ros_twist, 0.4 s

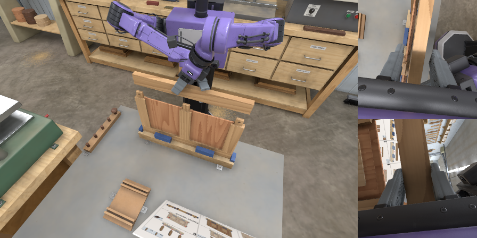R 578 100 342, 90 43 1, -1 0 100, 45. L 577 15 360, -6 -47 -88, -99 13 0, 44. Base. Camera 1030 127 752, -61 -16 -78, -24 97 -1

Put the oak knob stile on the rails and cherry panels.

right_twist: {linear: {x: 0.000, y: 0.000, z: 0.000}, angular: {x: 0.00, y: 0.00, z: 0.00}}
right_gripper: {position: 0.034}
left_twist: {linear: {x: 0.000, y: -0.001, z: -0.002}, angular: {x: 0.00, y: 0.00, z: 0.00}}
left_gripper: {position: 0.000}
cmd_vel: {linear: {x: 0.000, y: 0.000}, angular: {z: 0.000}}
